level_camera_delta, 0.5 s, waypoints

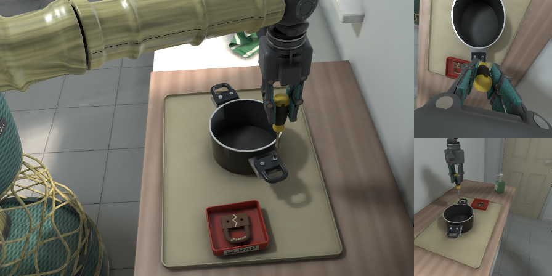R 108 600 631, 1 100 0, 99 -1 11, 27. Camera 836, -4 73 68, 100 5 0

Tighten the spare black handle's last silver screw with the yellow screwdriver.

R499495501498400500491
